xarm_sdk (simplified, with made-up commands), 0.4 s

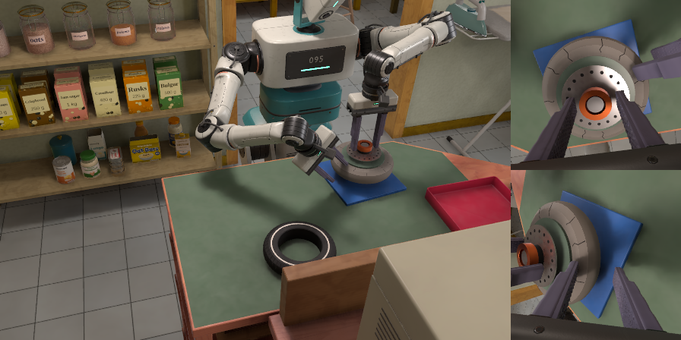R 482 -57 78, -19 62 -76, 23 -72 -65, 51. L 451 41 128, 0 0 -100, -7 -100 0, 57. Base. Camera 1494 -623 965, -75 24 -62, 29 96 1
right.set_servo_cartesian([482.4, -57.3, 77.7, -139.5, -0.2, 17.4])
right.set_gripper_position(337)
left.set_servo_cartesian([450.7, 41.3, 127.9, -179.8, 0.2, -4.0])
left.set_gripper_position(381)
base.move(0.0, 0.0, 0.0)

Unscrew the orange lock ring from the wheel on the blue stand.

right.set_servo_cartesian([482.3, -57.3, 75.6, -139.8, -0.1, 17.4])
right.set_gripper_position(334)
left.set_servo_cartesian([450.4, 41.4, 127.5, -179.8, 0.1, -54.2])
